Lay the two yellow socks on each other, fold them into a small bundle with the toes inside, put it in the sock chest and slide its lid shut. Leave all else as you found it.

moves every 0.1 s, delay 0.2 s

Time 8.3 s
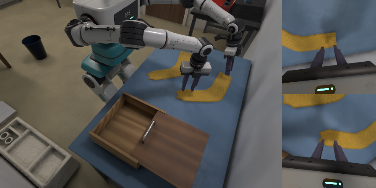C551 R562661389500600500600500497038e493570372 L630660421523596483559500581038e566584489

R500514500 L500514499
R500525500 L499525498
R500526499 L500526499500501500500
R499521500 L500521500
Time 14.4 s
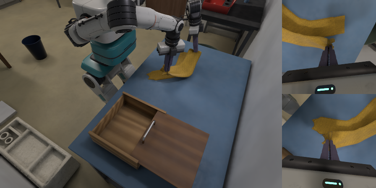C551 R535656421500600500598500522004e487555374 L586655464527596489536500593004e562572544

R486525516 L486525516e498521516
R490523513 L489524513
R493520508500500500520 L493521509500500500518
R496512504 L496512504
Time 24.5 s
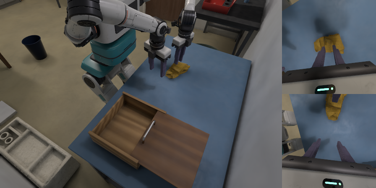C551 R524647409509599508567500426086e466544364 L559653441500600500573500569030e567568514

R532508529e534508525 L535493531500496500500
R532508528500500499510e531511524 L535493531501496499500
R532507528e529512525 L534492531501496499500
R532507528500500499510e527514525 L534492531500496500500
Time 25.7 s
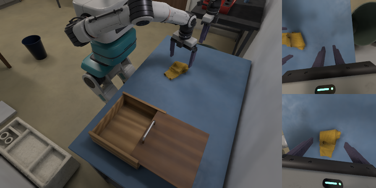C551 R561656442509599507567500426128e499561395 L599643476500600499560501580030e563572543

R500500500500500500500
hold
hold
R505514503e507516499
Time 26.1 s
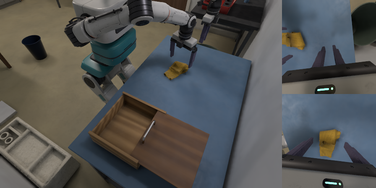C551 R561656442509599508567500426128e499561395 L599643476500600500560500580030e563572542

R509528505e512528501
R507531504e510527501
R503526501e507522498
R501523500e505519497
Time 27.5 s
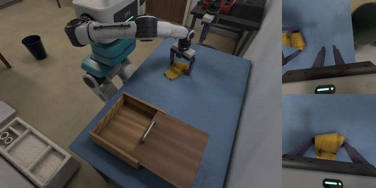C551 R564674443509599508567500426110e504577394 L599643476500600500560500580030e563572542

R500500500500500500490
R500500500500500500490
R500500500500500500490
R500500500500500500490
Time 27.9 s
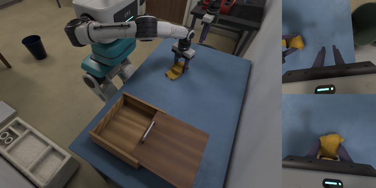C551 R564674443509599508567500426059e504577394 L599643476500600500560500580030e563572542

R500500500500500500490
R500500500500500500490
R500500500500500500490
hold
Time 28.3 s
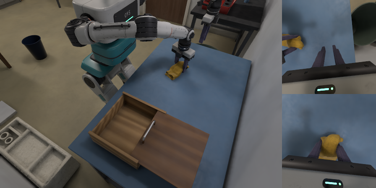C551 R564674443509599508567500426050e504577394 L599643476500600500560500580030e563572542

hold
hold
hold
hold
R500498500
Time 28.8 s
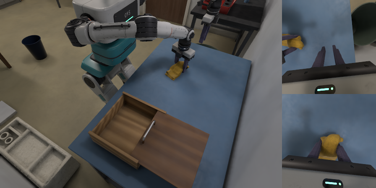C551 R564674443509599508567500426040e504577394 L599643476500600500560500580030e563572542

R500487500
R500474500
R500469500
R500469500
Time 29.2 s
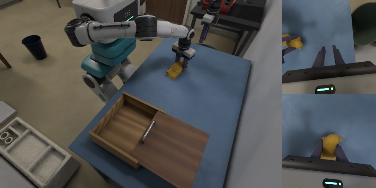C551 R564672443509599508567500426040e504576394 L599643476500600500560500580030e563572542

R500470500
R500472500
R500483500
R500494500
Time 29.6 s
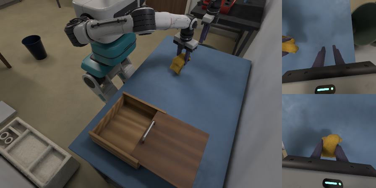C551 R564656443509599508567500426040e501567392 L599643476500600500560500580030e563572542

L500500500
hold
hold
hold
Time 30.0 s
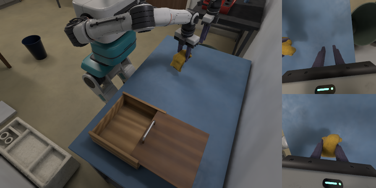C551 R564653443509599508567500426040e501567393 L599643476500600500560500580030e563572542

hold
hold
hold
hold
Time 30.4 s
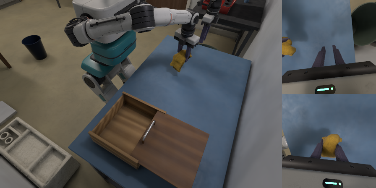C551 R564653443509599508567500426040e501567393 L599643476500600500560500580030e563572542

hold
hold
hold
hold
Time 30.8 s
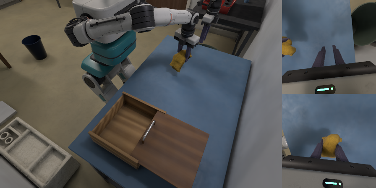C551 R564653443509599508567500426040e501567393 L599643476500600500560500580030e563572542

hold
hold
hold
hold
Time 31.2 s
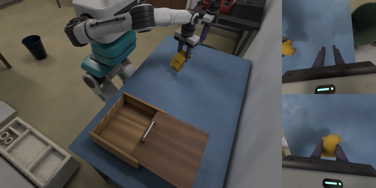C551 R564653443509599508567500426040e501567393 L599643476500600500560500580030e563572542

hold
hold
hold
R497499497
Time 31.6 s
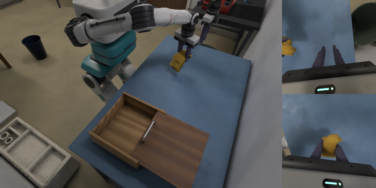C551 R564653443509599508567500426040e501567393 L599643476500600500560500580030e563572542

R485494483499497501500
R472489468499495501500
R466487461499495501500
R465487460498494502500e472481465
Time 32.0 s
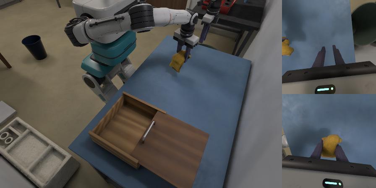C551 R559652438508599507569500428040e496563384 L599643476500600500560500580030e563572542

R466487461498494502500
R466487461498495502500
R465487460498495503500
R465487460498494503500
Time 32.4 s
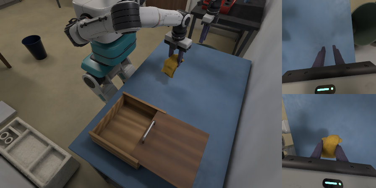C551 R544646421507600506575499434040e483556369 L599643476500600500560500580030e563572542

R465487460498494503500e463493474
R465487460497494503500
R466488460497495502500
R466489459498495502500
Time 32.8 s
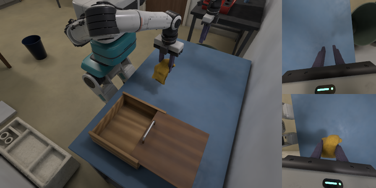C551 R528640403503600504581499441040e466553356 L599643476500600500560500580030e563572542

R467491458498496502500e458504480
R468493457498496502500e458507482
R469496456e458512484
R470499455499498502500e458515486
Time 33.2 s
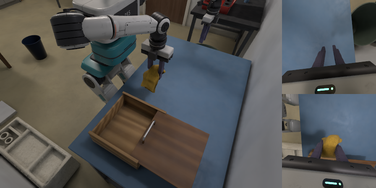C551 R513635385502600501584499446040e446555346 L599643476500600500560500580030e563572542

R471501454e459518488
R473503455e461520490
R475508457
R478513461e471528493
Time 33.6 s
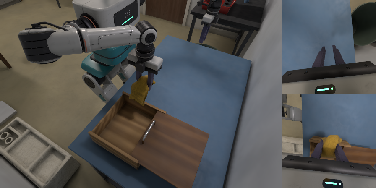C551 R500635366501600501586500449040e427564341 L599643476500600500560500580030e563572542

R483522470
R488531479
R492539487e492522496
R494542490
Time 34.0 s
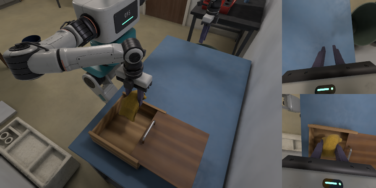C551 R492643351500600501586500449040e417575338 L599643476500600500560500580030e563572542

R493537487
R490529484
R488523481
R488521479
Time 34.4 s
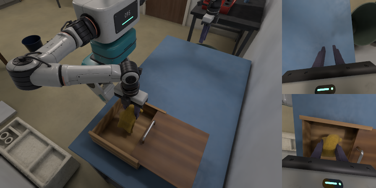C551 R488660345500600500586500449040e414583338 L599643476500600500560500580030e563572542

R487521479
R488519480500500500540
R493510488500500500540
R498502496499500500540
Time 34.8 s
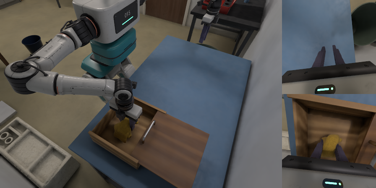C551 R482670336500600500586500449040e409587338 L599643476500600500560500580030e563572542

R500499499499500500540
R500499500500500500540
R500500500500500500522
hold
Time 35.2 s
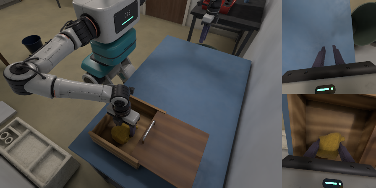C551 R481671334500600500586500449080e408587338 L599643476500600500560500580030e563572542

hold
hold
hold
hold
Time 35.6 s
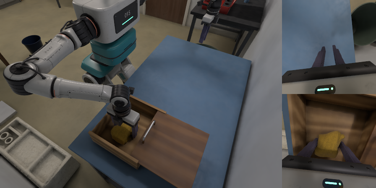C551 R481671334500600500586500449100e408587338 L599643476500600500560500580030e563572542

hold
R500480500
R500461500500500500497
R503453501499500498500
R507452501498500497489
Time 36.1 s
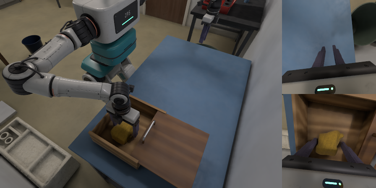C551 R481662334500600500586500449100e407587339 L599643476500600500560500580030e563572542

R512453500498500496500
R518457498497500495474
R527469491496500494500
R535483484496500494482
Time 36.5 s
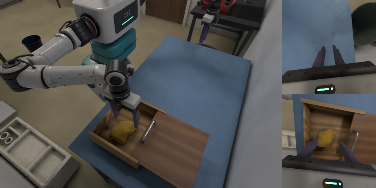C551 R487642334507600496586492449074e407583339 L599643476500600500560500580030e563572542

R542494477497500494500
R543500475497500494500e529486497
R527502484e518493498
R509500494e506500499
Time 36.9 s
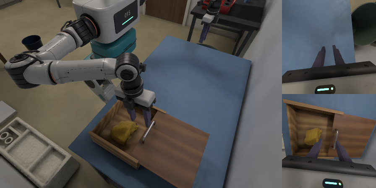C551 R504638325515598491585482450056e419577337 L599643476500600500560500580030e563572542

Re499501500
R500500499499500499500
R500500500
hold
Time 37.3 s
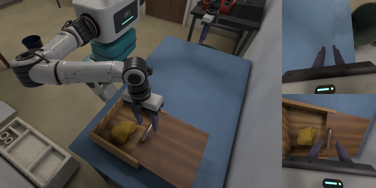C551 R506638323517598490584480450056e420577337 L599643476500600500560500580030e563572542

R500502500500500500492
R502511499
R503521498500500500484
R504526497
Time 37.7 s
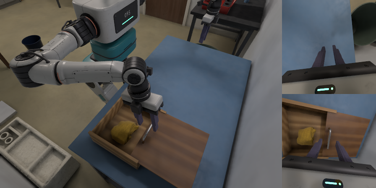C551 R506638323517598490584480450056e420577337 L599643476500600500560500580030e563572542

R504524498
R502514499
hold
R500500500
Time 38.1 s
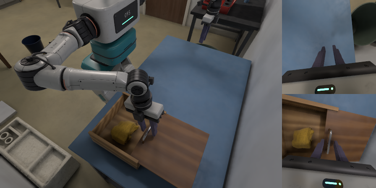C551 R508649322517598490584480450040e422580336 L599643476500600500560500580030e563572542

R500500500500500500460
hold
hold
hold
hold
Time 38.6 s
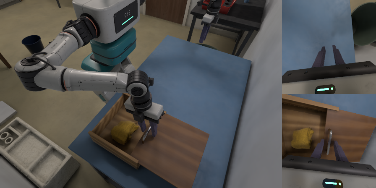C551 R508649322517598490584480450019e422580336 L599643476500600500560500580030e563572542

hold
R498500501
R485500509
R471500517500500500500
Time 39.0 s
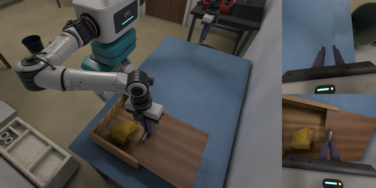C551 R508649322517598490584480450010e422580336 L599643476500600500560500580030e563572542

R465500521
R465500521
R466500521
R465500521
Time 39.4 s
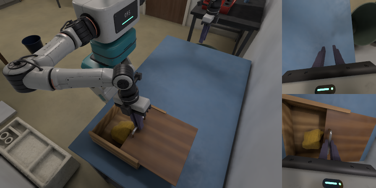C551 R494649330518598489584479450010e407586339 L599643476500600500560500580030e563572542

R465500521
R466500521
R467500520
R469500519e473522518
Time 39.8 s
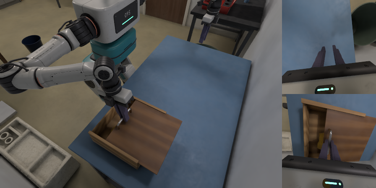C551 R479649340518598489584479450010e392594345 L599643476500600500560500580030e563572542

R475500515e480521515
R482500511
R486500509
R488500507
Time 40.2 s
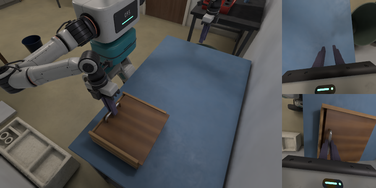C551 R467649346517598489584479450010e383602352 L599643476500600500560500580030e563572542

R493500505
R496500503
hold
hold
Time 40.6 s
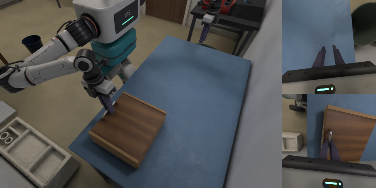C551 R465649348518598489584479450010e381604354 L599643476500600500560500580030e563572542

R498500502501500501535
R499500500
hold
R500496500500500500534
R500478500500500500500
R501460500500500500521
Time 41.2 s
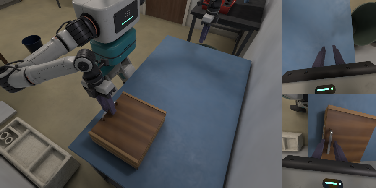C551 R465648348517598489584480449049e381603354 L599643476500600500560500580030e563572542

R509455495
R517459490
R514476492
R505492498
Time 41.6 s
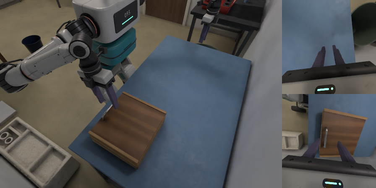C551 R468630346517598489584480450070e389596347 L599643476500600500560500580030e563572542

R500499500500500500500
hold
hold
hold
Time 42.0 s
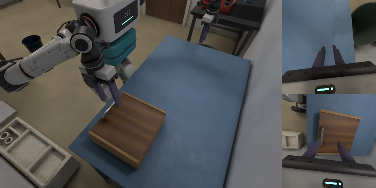C551 R470628345517598490584480450070e390594346 L599643476500600500560500580030e563572542

hold
hold
hold
hold
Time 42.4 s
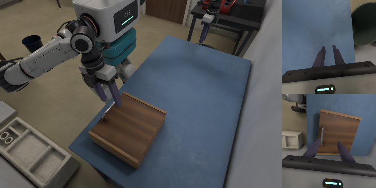C551 R470628345517598490584480450070e390594346 L599643476500600500560500580030e563572542

hold
hold
hold
hold
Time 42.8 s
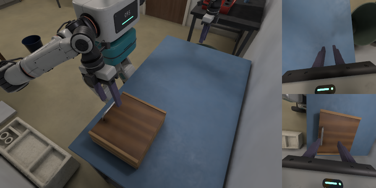C551 R470628345517598490584480450070e390594346 L599643476500600500560500580030e563572542

done
